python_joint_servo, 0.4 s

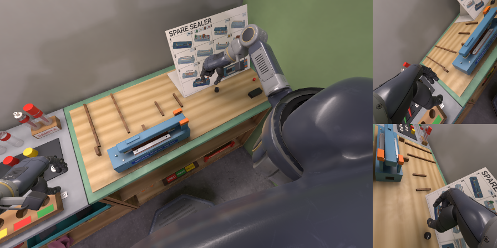R joints 68 50 -55 73 73 -85 -59, 497 -388 134, 0 1 -100, 68 73 0, 21, tips 14 22 124, 15 71 125, 6 44 75, -10 40 66, -21 39 60. L joints 92 68 -101 133 54 -62 21, 362 223 186, 0 0 -100, -93 38 0, 38, tips 15 -21 124, 24 -74 125, 6 -73 125, -10 -40 66, -21 -39 59. Torso joints 617. Base. Head -30 60. Camera 90 -34 681, 43 -25 -87, -50 -87 0
right.servo_j([1.188, 0.871, -0.953, 1.275, 1.266, -1.484, -1.032])
right.gripper.move(0.021)
right.move_thumb(0.014, 0.022, 0.124)
right.move_index(0.015, 0.071, 0.125)
right.move_middle(0.006, 0.044, 0.075)
right.move_ring(-0.010, 0.040, 0.066)
right.move_little(-0.021, 0.039, 0.060)
left.servo_j([1.613, 1.195, -1.763, 2.313, 0.948, -1.075, 0.371])
left.gripper.move(0.038)
left.move_thumb(0.015, -0.021, 0.124)
left.move_index(0.024, -0.074, 0.125)
left.move_middle(0.006, -0.073, 0.125)
left.move_ring(-0.010, -0.040, 0.066)
left.move_little(-0.021, -0.039, 0.059)
torso.move(0.617)
base.move(0.000, 0.000, 0.000)
head.move(-0.524, 1.046)

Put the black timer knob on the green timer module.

right.servo_j([1.165, 0.830, -0.914, 1.049, 1.186, -1.289, -1.081])
right.move_thumb(0.015, 0.022, 0.124)
right.move_index(0.015, 0.072, 0.125)
right.move_little(-0.021, 0.039, 0.059)
left.move_thumb(0.015, -0.020, 0.124)
left.move_ring(-0.010, -0.040, 0.065)
